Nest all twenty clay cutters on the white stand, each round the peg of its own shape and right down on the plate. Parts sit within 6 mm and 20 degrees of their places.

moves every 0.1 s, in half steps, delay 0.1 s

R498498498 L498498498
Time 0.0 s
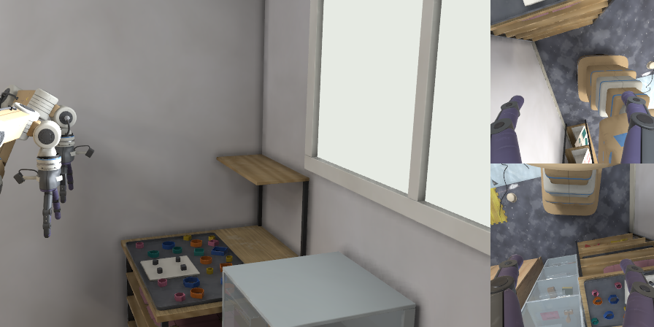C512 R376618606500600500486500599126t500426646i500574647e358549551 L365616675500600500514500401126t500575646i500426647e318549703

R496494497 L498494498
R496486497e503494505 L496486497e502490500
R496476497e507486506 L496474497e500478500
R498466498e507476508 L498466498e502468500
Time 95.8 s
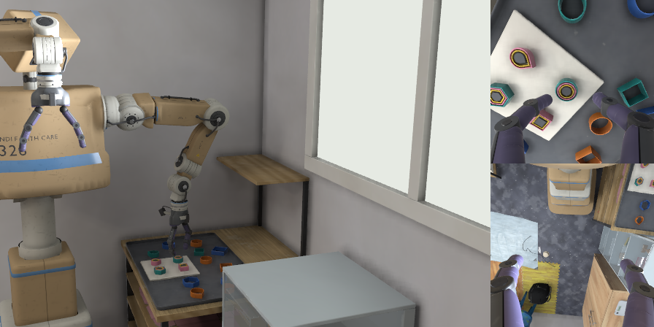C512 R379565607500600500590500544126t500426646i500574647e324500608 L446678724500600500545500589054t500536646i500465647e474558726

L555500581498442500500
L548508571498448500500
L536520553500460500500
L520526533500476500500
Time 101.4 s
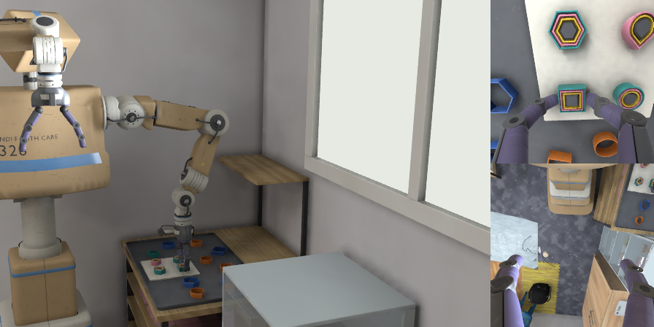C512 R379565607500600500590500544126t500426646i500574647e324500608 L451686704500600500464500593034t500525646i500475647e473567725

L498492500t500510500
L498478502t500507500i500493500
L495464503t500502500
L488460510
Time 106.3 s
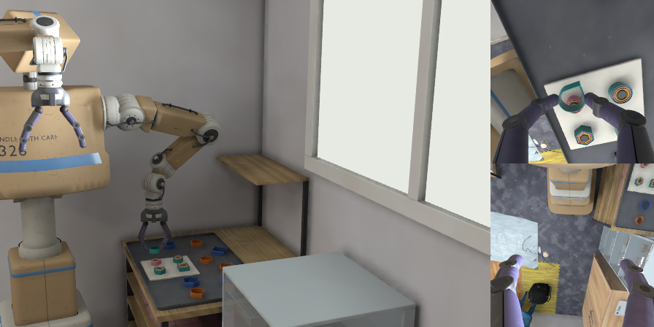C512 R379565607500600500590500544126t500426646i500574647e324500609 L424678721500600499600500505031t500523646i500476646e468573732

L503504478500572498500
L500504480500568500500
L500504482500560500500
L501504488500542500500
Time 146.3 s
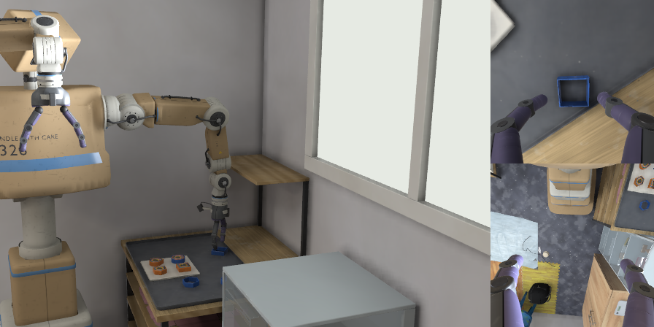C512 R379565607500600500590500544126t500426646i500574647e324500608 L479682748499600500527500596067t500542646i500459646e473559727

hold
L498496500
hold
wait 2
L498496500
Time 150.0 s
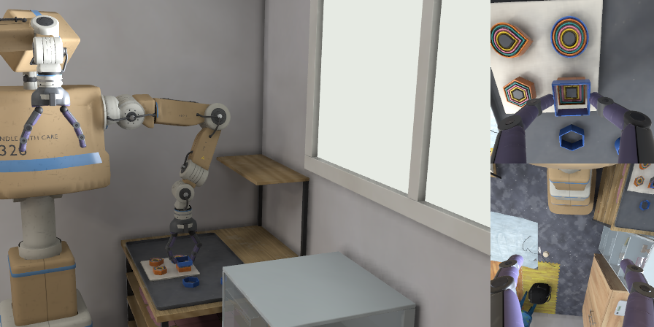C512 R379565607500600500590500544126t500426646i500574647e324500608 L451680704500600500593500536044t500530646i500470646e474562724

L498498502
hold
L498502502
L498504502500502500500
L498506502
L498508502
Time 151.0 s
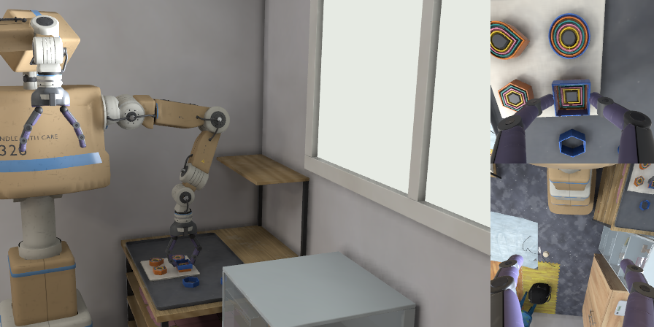C512 R379565607500600500590500544126t500426646i500574647e324500608 L451684704500600500593500536044t500530646i500470646e474565724

L498506502
L498506500
hold
hold
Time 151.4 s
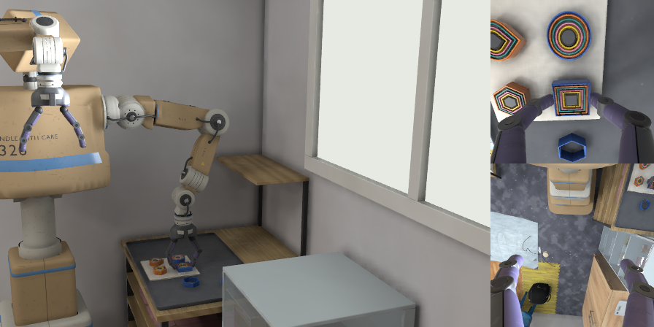C512 R379565607500600500590500544126t500426646i500574647e324500608 L451686704500600500593500536044t500530646i500470646e473567725

L498498502
hold
Lt500493498i500511498
Lt500498500i500504500
L498498502500498500500t500501500i500499500
Lt500503500i500497500
Lt500505500i500495500
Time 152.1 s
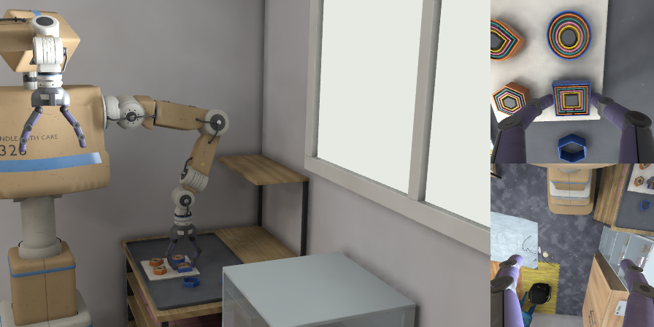C512 R379565607500600500590500544126t500426646i500574647e324500608 L451686704500600500593500536046t500531646i500469647e473567725

Lt500512500i500489500
L498492500t500509500i500491500
L498480500i500494500
L498468498500502500500
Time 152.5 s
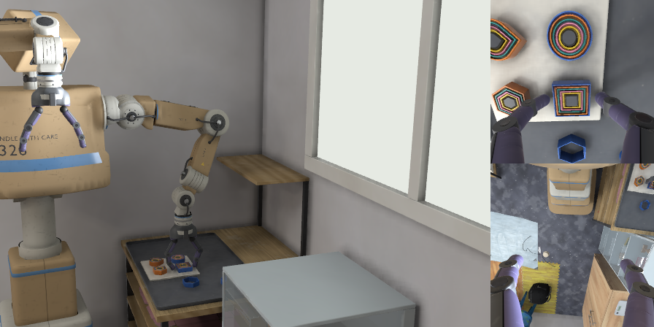C512 R379565607500600500590500544126t500426646i500574647e324500608 L451686704500600500593500536064t500541646i500460647e473567725

L501462488
L509464469
L519476441500502500500
L526488417500504500500
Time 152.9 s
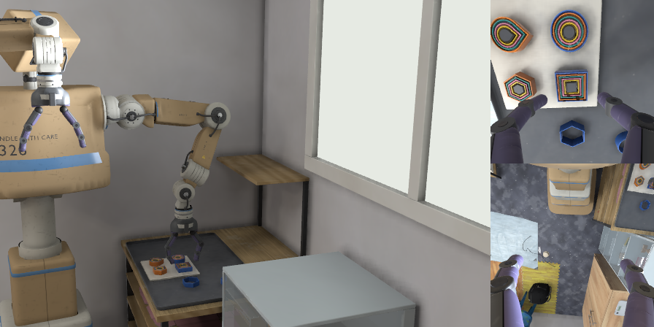C512 R379565607500600500590500544126t500426646i500574647e324500608 L451680702500600500593500536067t500542646i500459647e475561724

L529498412
L525508419500504500500
L516520442
L508526463
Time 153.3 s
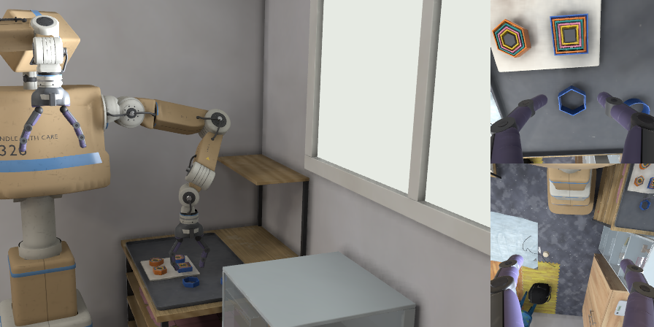C512 R379565607500600500590500544126t500426646i500574647e324500608 L458679683499600499594501533067t500542646i500459647e474570720

L501516486
L499504496500500498500
hold
L498496502
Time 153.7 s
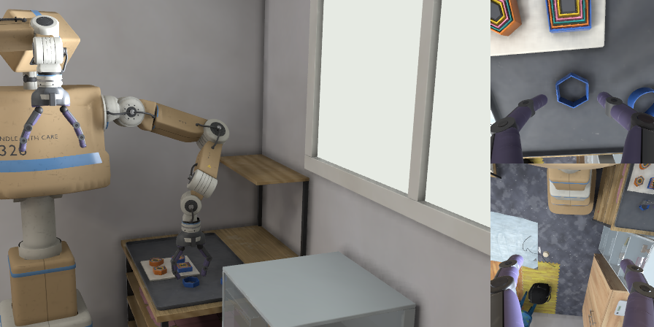C512 R379565607500600500590500544126t500426646i500574647e324500608 L460683677500600500595501532067t500542646i500459647e474577718

L498498502t500495500i500505500
L498510502500498500500
L495520503500496500500t500495500i500505500
L495520503500496498500t500495500i500505500
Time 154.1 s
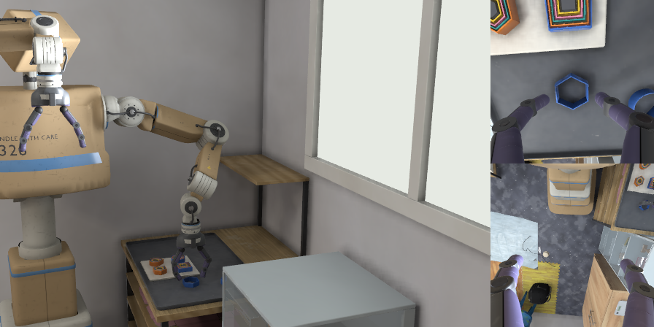C512 R379565607500600500590500544126t500426646i500574647e324500608 L460685678500600500594500533059t500538646i500462647e473578718

L498516502500498498500t500495500i500505500
L496508501t500495500i500505500
Lt500495500i500505500
Lt500495500i500505500
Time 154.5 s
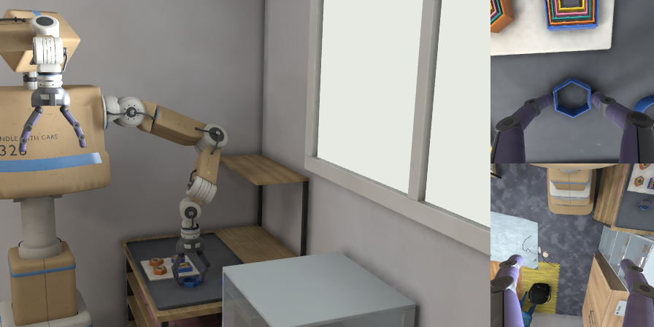C512 R379565607500600500590500544126t500426646i500574647e324500608 L459688678500600500594500535049t500533646i500467647e472581717

Lt500495500i500506500
Lt500497499i500505499
L498494500t500494498i500510497
L498478502t500491497i500515496
L496462501
L486452507t500490498
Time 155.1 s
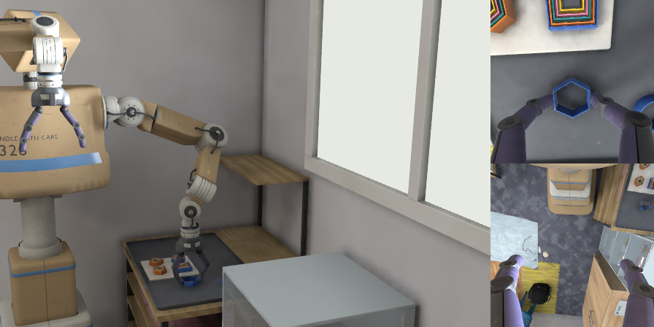C512 R379565607500600500590500544126t500426646i500574647e324500608 L459686678500600500594500535044t500530646i500470646e473579717

L474452517
L453464531
L434478543
L426490550500498500500
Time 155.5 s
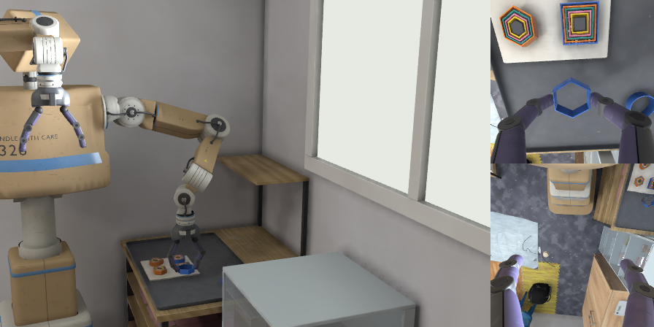C512 R379565607500600500590500544126t500426646i500574647e324500608 L454677681501600500594499535044t500530646i500470646e474573720

L426496550
L429504546
L434510541500500502500
L451516531
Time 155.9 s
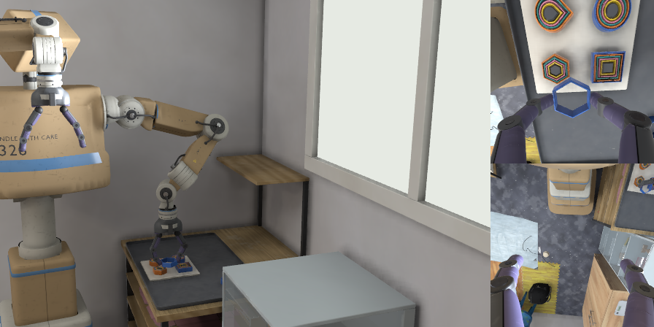C512 R379565607500600500590500544126t500426646i500574647e324500608 L438677692501600500593499535044t500530646i500470646e473573723

L472516519
L486510509
hold
hold
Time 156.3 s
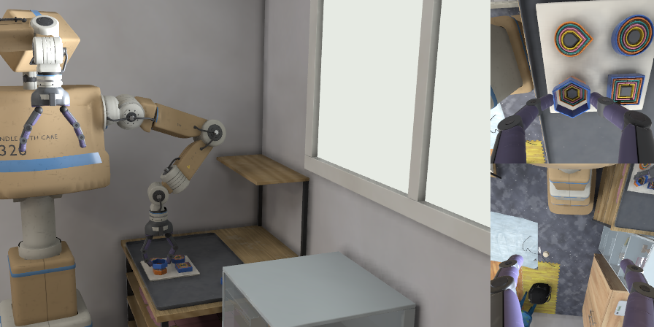C512 R379565607500600500590500544126t500426646i500574647e324500608 L431680696500600500593500536044t500530646i500470646e470576725

hold
L498500500
L500502500
L502506500
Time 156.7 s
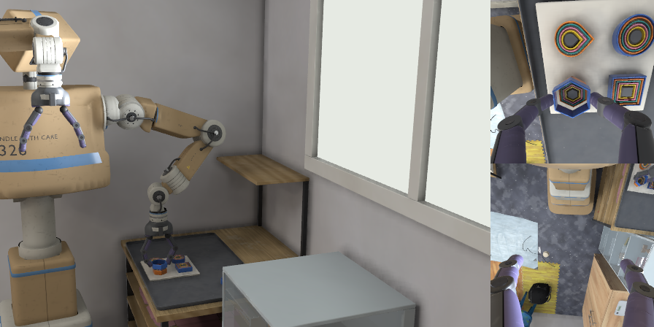C512 R379565607500600500590500544126t500426646i500574647e324500608 L431681696500600500593500536044t500530646i500470646e470576725

L500508500
L498508502
L498506502
L498508500
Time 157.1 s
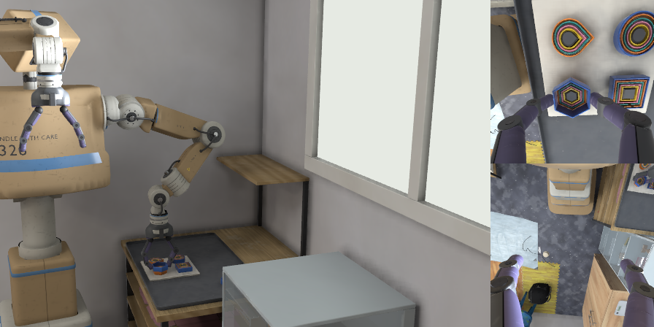C512 R379565607500600500590500544126t500426646i500574647e324500608 L432683696500600500593500536044t500530646i500470646e470578726

L498508500
L498508502
L498508502
L498504502
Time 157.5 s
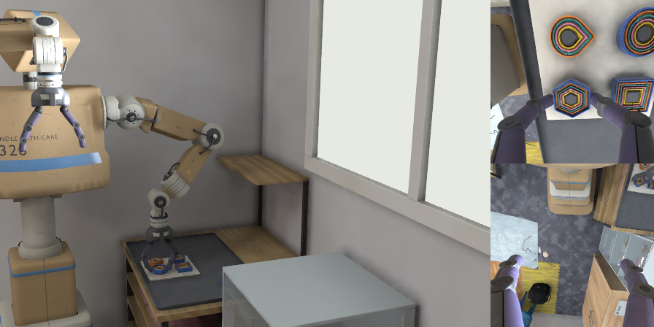C512 R379565607500600500590500544126t500426646i500574647e324500608 L432685696500600500593500536044t500530646i500470646e469579726

L498500500
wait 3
Lt500495499i500507499
Lt500499500i500501500
Lt500502500i500498500
Lt500504500i500496500
L498496502t500511500i500490500
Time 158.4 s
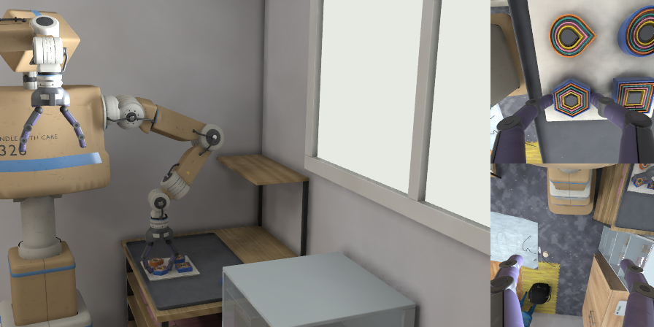C512 R379565607500600500590500544126t500426646i500574647e324500608 L432686696500600500593500536047t500532646i500468647e469580726

L498492502t500511500i500490500
L498480502t500507500i500493500
L500468500
L511462496
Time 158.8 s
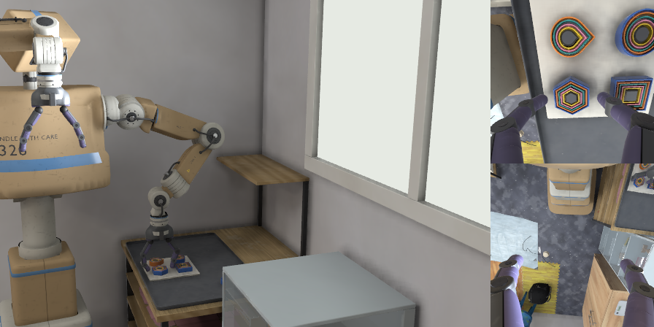C512 R379565607500600500590500544126t500426646i500574647e324500608 L432683696500600500593500536067t500542646i500459647e469579726

L528464494500504500500
L556472485500506500500
L582480478500508500500
L593484477500508500500
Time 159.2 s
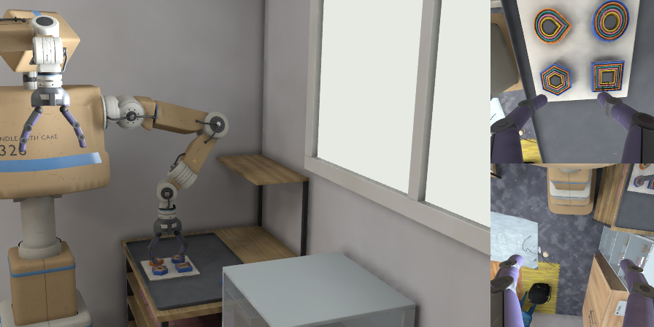C512 R379565607500600500590500544126t500426646i500574647e324500608 L441677694500600500595500533067t500542646i500458647e473570724

L595488475500510500500
L593494475500510498500
L596496473500510498500
L593502475500508500500
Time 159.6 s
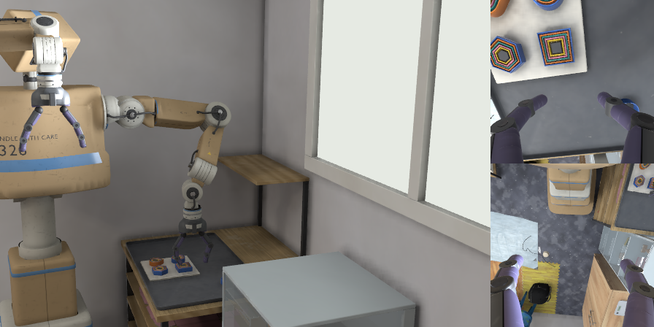C512 R379565607500600500590500544126t500426646i500574647e324500608 L463676688500600500597500526067t500542646i500458647e475563722

L593508475500508500500
L587514477500508498500
L574516481500508498500
L554520485
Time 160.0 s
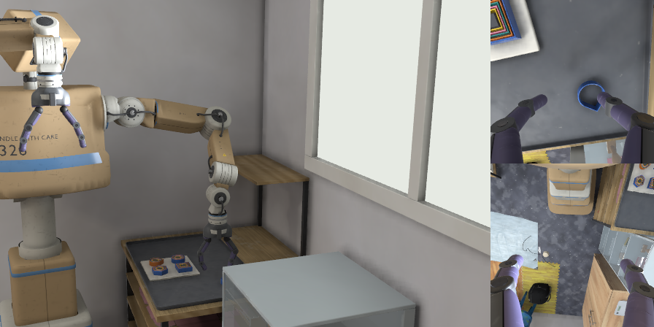C512 R379565607500600500590500544126t500426646i500574647e324500608 L483679683500600500598500519067t500542646i500458647e475566720

L531522490500504498500
L513512497
L502502500
hold
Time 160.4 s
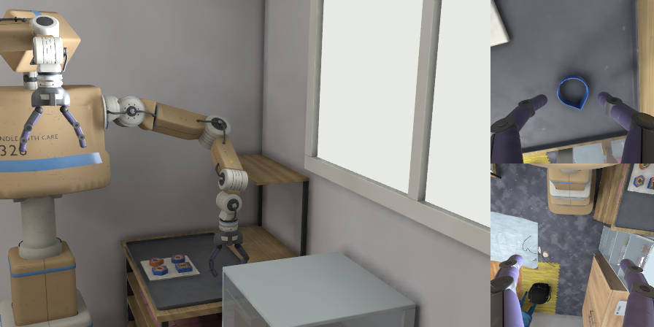C512 R379565607500600500590500544126t500426646i500574647e324500608 L489683681500600500599500517067t500542646i500458647e475573717

hold
L498508502t500495500i500505500
L498520502498498500500
L496522499t500495500i500505500
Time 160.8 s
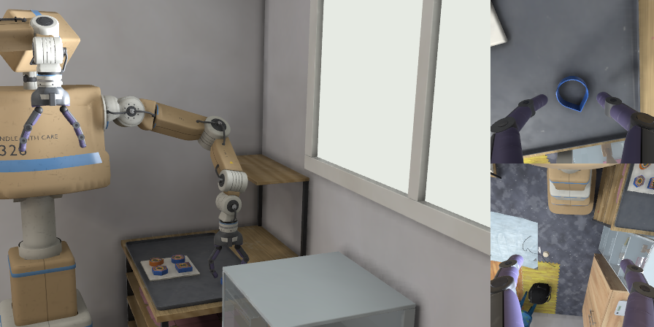C512 R379565607500600500590500544126t500426646i500574647e324500608 L489684681500600500599500517063t500540646i500460647e475574717

L496516501t500495500i500505500
L498508502t500495500i500505500
Lt500495500i500505500
Lt500495500i500505500
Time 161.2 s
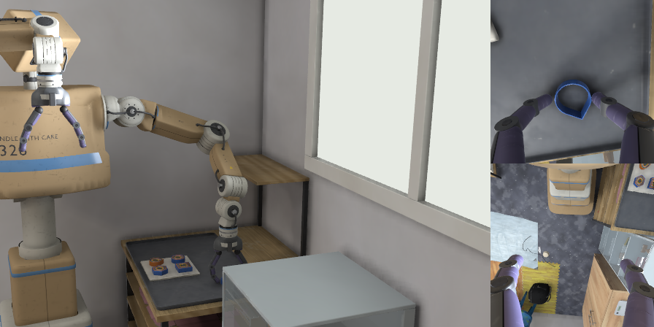C512 R379565607500600500590500544126t500426646i500574647e324500608 L489688681500600499598500518053t500534646i500465647e474578716

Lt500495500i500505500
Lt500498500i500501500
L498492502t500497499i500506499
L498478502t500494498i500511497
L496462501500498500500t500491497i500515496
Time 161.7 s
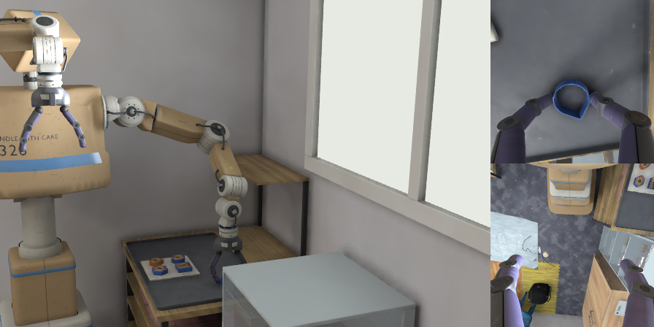C512 R379565607500600500590500544126t500426646i500574647e324500608 L489688681500600499598500518046t500531646i500468647e474577716

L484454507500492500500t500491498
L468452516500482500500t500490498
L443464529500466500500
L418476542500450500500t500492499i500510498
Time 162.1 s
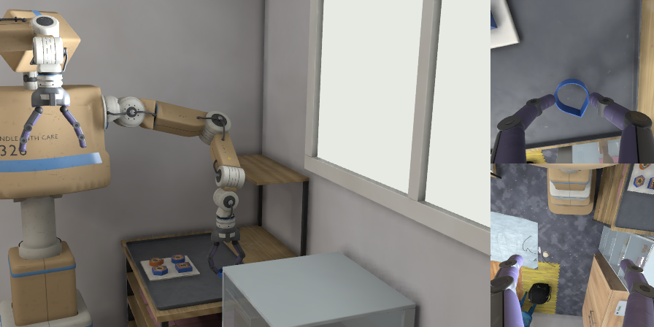C512 R379565607500600500590500544126t500426646i500574647e324500608 L486679683501600499597499524035t500526645i500475645e475569719

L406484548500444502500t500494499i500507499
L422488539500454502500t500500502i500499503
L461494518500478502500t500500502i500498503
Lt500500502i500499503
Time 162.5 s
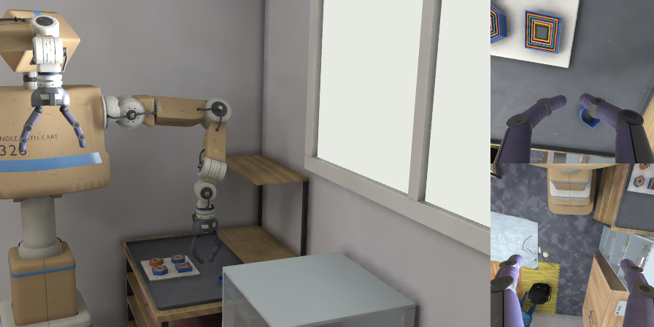C512 R379565607500600500590500544126t500426646i500574647e324500608 L471676691501600500584499554016t500518644i500485643e475559722

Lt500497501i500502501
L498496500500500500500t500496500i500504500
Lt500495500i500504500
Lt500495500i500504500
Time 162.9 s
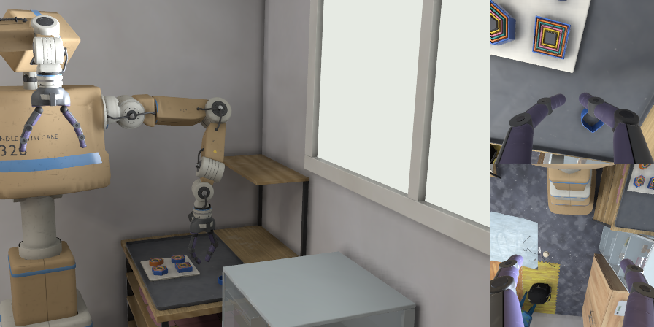C512 R379565607500600500590500544126t500426646i500574647e324500608 L468676692500600500580500559016t500516646i500484646e475559722

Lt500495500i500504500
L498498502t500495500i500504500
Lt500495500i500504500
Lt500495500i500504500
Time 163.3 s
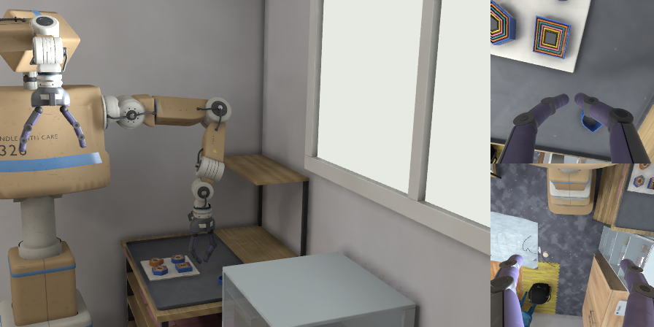C512 R379565607500600500590500544126t500426646i500574647e324500608 L468676692500600500580500559005t500510646i500489646e475559722

L505498497500504500500t500508500i500494500
L539504482500524500500t500521500i500481500
L575514463500544500500t500533500i500470500
L585526457500548500500t500526500i500473500
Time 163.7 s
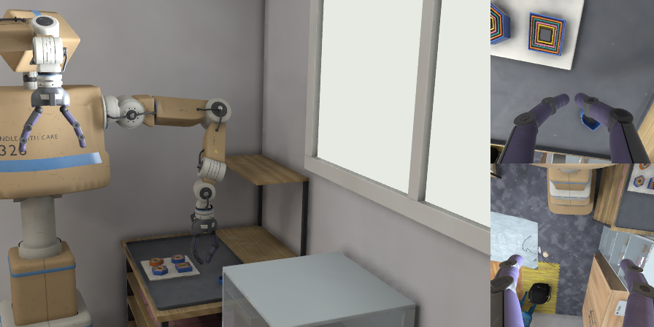C512 R379565607500600500590500544126t500426646i500574647e324500608 L472676690500600500585500553014t500515646i500485646e475560722

L575532463500544500500
L543520478500528498500
Lt500502500i500497500
hold
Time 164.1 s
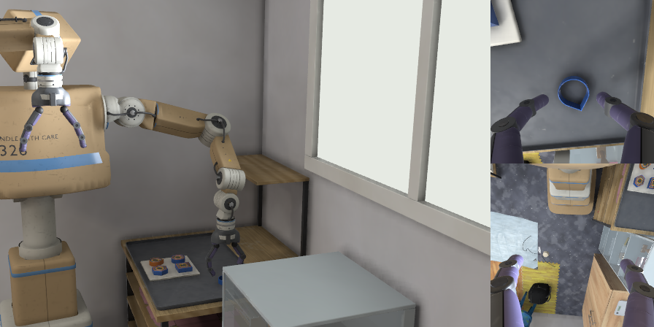C512 R380565607500600500590500544126t500426646i500574647e324500608 L487683683499600500597501525065t500541646i500460646e475572719

hold
hold
hold
L498510500500498500500t500495500i500505500
